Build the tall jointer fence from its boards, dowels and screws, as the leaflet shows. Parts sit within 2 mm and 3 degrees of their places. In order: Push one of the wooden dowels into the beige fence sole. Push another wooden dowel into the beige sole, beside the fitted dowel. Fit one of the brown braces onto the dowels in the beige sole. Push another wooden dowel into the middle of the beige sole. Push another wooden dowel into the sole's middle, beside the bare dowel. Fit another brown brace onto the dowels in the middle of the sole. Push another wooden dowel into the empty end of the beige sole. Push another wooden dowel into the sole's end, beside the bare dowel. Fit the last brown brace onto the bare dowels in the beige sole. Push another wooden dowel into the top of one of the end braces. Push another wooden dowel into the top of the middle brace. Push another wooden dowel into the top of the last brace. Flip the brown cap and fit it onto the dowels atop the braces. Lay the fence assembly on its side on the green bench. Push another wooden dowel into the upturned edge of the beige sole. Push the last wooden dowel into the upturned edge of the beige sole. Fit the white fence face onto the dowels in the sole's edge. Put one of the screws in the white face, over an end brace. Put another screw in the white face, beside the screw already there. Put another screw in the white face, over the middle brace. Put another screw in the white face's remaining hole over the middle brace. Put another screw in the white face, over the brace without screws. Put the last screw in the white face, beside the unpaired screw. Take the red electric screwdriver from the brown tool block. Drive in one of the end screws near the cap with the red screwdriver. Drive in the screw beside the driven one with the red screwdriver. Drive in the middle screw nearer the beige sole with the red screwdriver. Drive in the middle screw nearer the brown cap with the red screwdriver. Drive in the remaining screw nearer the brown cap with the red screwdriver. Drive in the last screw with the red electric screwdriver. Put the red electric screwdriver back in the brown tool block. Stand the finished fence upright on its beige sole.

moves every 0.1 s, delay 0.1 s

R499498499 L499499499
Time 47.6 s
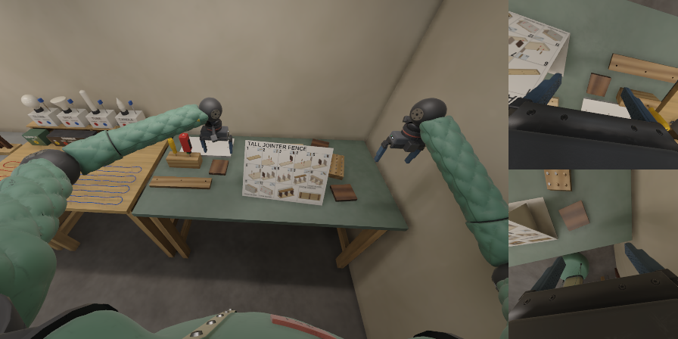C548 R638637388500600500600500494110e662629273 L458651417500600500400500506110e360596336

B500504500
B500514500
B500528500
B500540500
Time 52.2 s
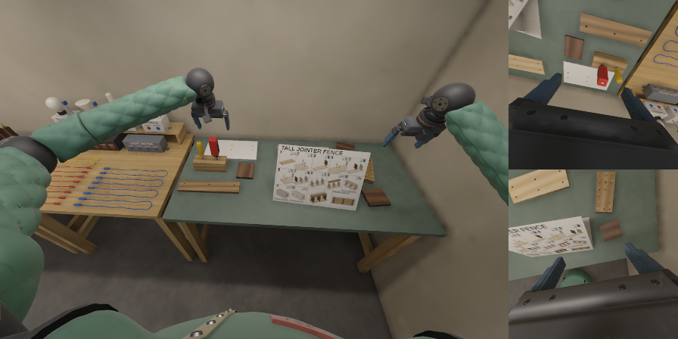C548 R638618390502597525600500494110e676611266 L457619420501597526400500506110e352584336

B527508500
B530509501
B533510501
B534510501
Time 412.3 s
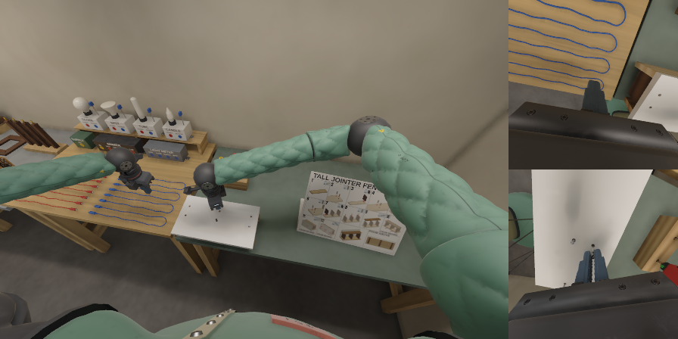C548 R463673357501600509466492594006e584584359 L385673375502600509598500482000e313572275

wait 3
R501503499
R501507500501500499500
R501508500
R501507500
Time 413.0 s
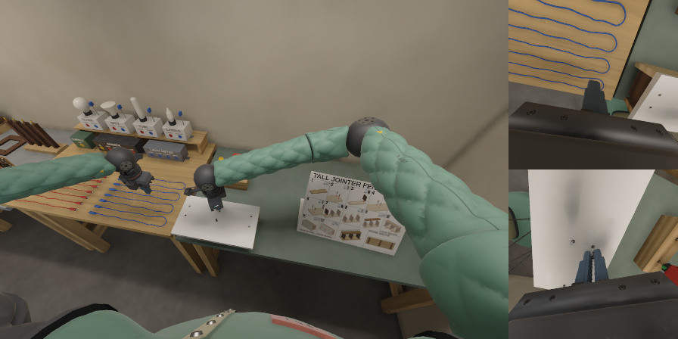C548 R463676357502600509466492594006e583585359 L385673375502600509598500482000e313572275

R501507499
R501507499
hold
hold
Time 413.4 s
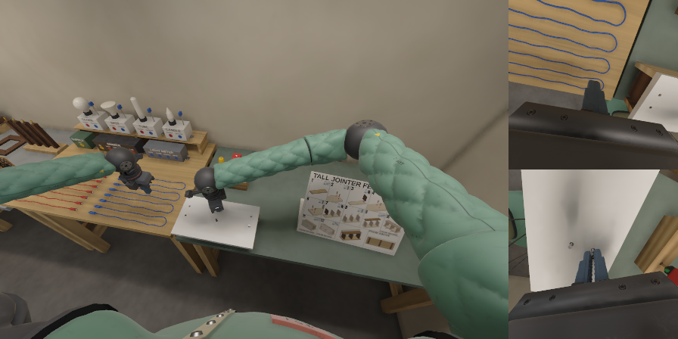C548 R463679358502600509466492594006e583587358 L385673375502600509598500482000e313572275

R501499499
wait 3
R501503499
R502507500500500501512
R502506500
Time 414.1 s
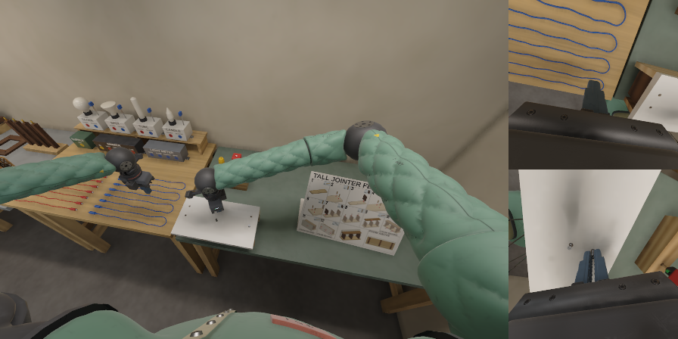C548 R463681358502600509466492594007e583588358 L385673375502600509598500482000e314572275

R501501499500500500500
hold
hold
hold
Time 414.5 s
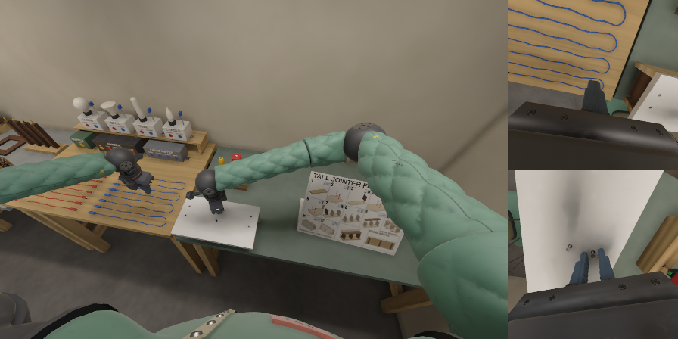C548 R463682358502600509466492594018e582589358 L385673375502600509598500482000e313572275

R501488498
R504477498e502488503
R518471504e515482502
R534472510e530481499
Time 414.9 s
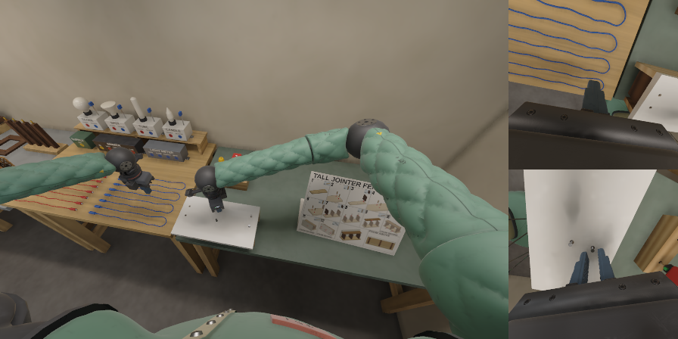C548 R464676358502600509466492594018e584586358 L385673375502600509598500482000e314572275

R550472517e546478495
R558475519499500500500e552478491
R563475522499500500500e555477487
R563476521499500500503e553479484
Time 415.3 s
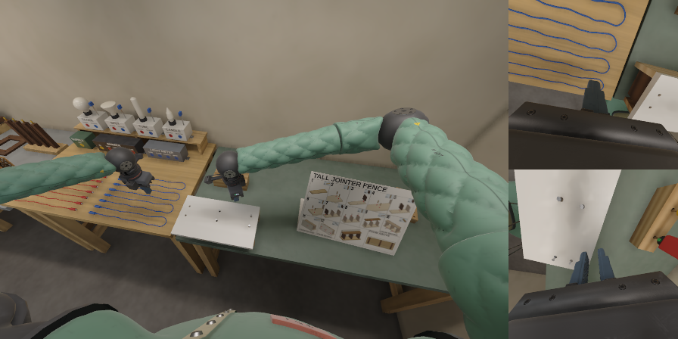C548 R485665365502600509466492594018e602577356 L385673375502600509598500482000e313572275

R561476520499500500500e550479482
R561476521
R561475522
R562476522499500500500
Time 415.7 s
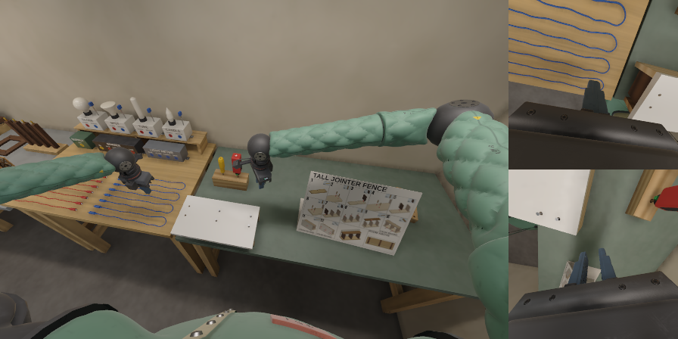C548 R513654376501600508466493594021e631565345 L384673375502600509598500482000e313572274

R563476522e544481473
R563475521e539482473
R563475521e535483473
R562476521499500500500e532486473
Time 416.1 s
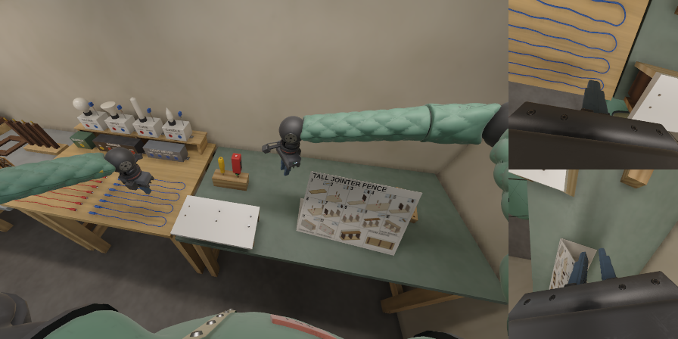C548 R538645385501600507466494594021e650557332 L384673375502600509598500482000e312572275

R563477521e531487472
R564480519
R565486516
R566490513499500500500e525496472
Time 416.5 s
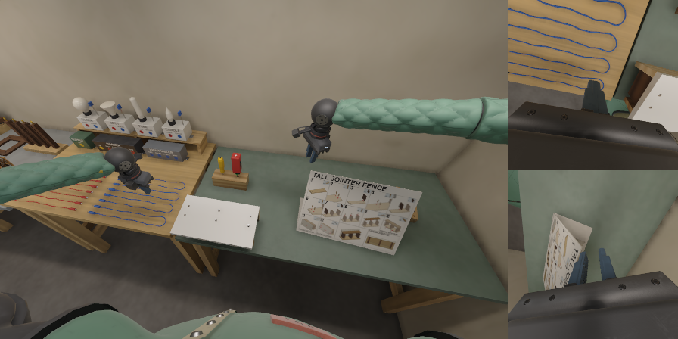C548 R565636394501600506466495594021e664552317 L384672375502600509598500482000e312571274

R567499508e523498472
R569505504e522503470
R568514499e520508471
R567519495e519510470
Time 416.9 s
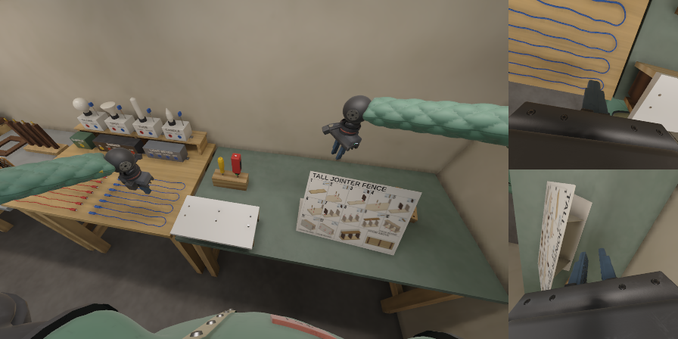C548 R589638397500600504466496594021e673552307 L383673375502600509598500482000e312572275

R563525491499500500500e516511473
R564529490e515510473
R561530489e513510475
R561529488e511509477
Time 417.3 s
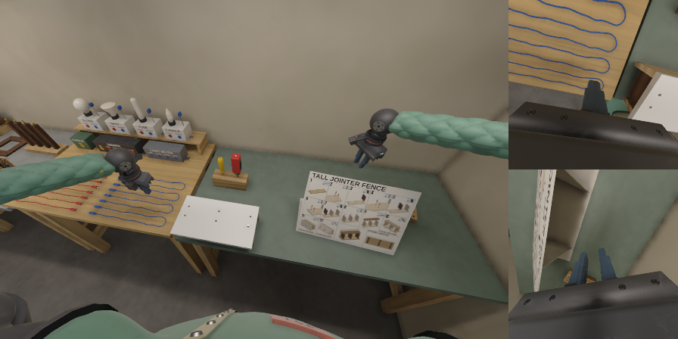C548 R618650393500600503466497594021e683556289 L383672375502600509598500482000e312572275

R561530487e509511479
R560530488499500500500e507508483
R562531488
R561530489
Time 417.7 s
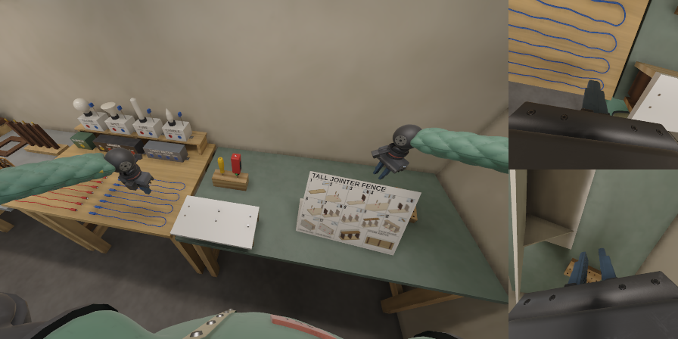C548 R641662389500600502466498594021e686558281 L383673375502600509598500482000e312571275

R560529488
R560530488e501508496
R561530488499500499500
R561530488
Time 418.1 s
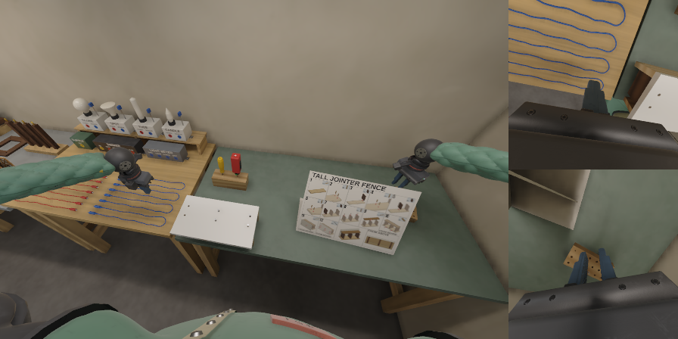C548 R666676385500600502466498594021e689562273 L383672375502600509598500482000e311572275

R559530488
R558529488500501500500e497513505
R551529490e495514510
R539528492e493513516
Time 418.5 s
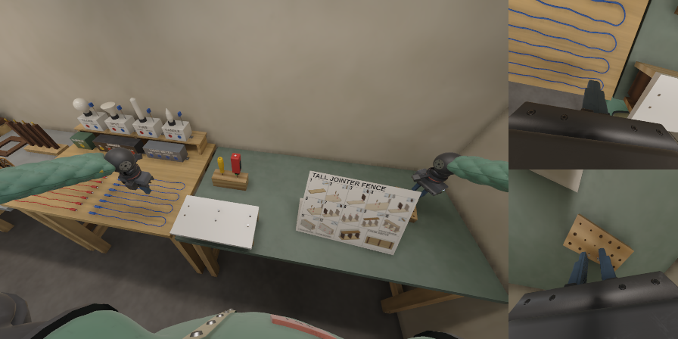C548 R691689380500600501467499594021e689566272 L383672375502600509598500482000e311572275

R522525495e492513518
R509521498e492513517
R501512499e494510513
Re496506508
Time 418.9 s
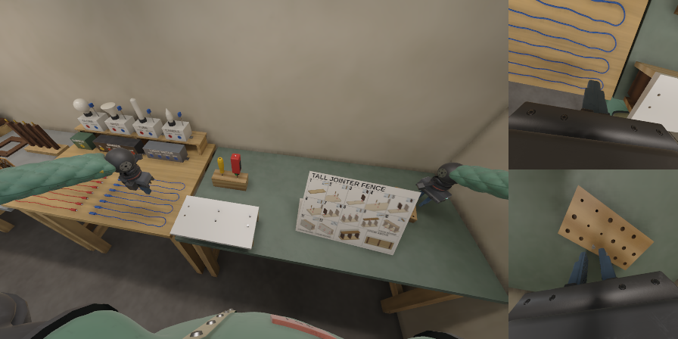C548 R700700379500600500467499594021e686571275 L383673375502600509598500482000e311572275

hold
hold
hold
hold
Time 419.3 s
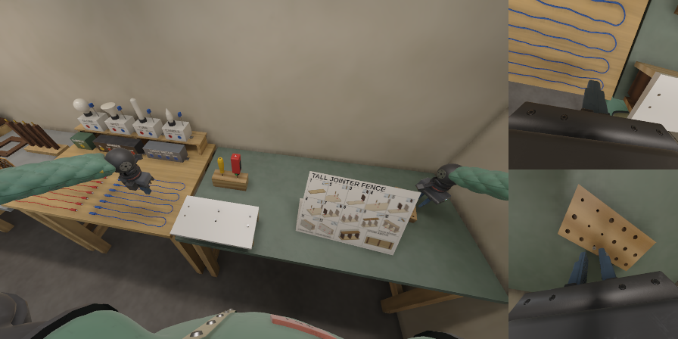C548 R700700379500600501467499594021e687572275 L383673375502600509598500482000e311572275

R498498500
hold
hold
hold
R498506500
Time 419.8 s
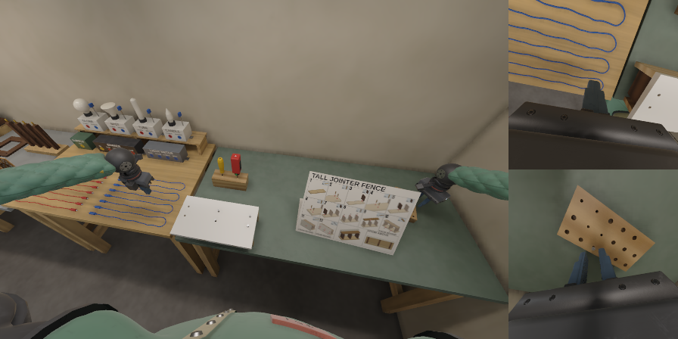C548 R699700379500600501467499594021e687571275 L383673375502600509598500482000e311572275

R497513501
R497517500
R498515499
R499507499
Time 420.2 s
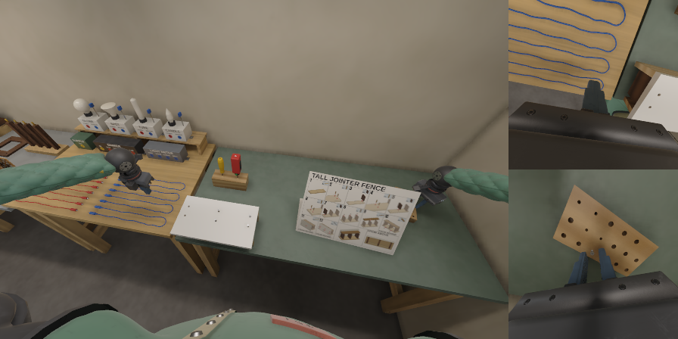C548 R699705380500600501467499594021e685574278 L383673375502600509598500482000e311572276

R499501499
hold
R499498499500500500479
hold
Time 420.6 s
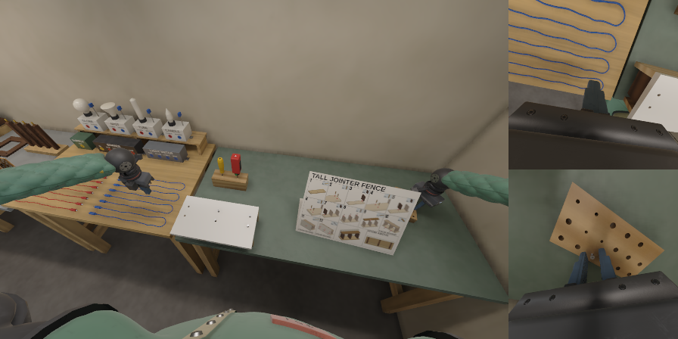C548 R699708379500600501467499594021e685575278 L383673375502600509598500482000e311572275

hold
hold
hold
hold
R499490499 L490499500
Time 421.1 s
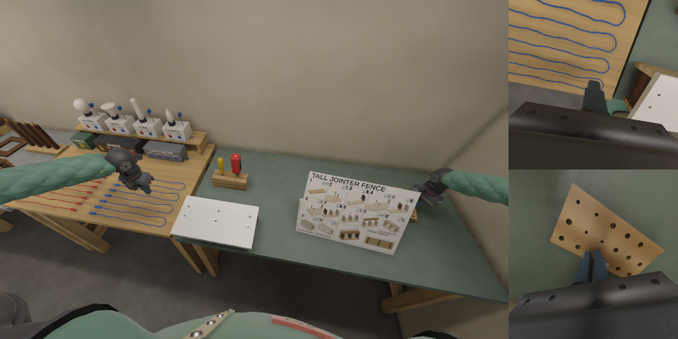C548 R699708380500600500467500594006e685576279 L383673375502600509598500482000e311572275

R500482498 L479499500
R500477498 L466499501
R500477498 L458499501
R498476498 L455499502
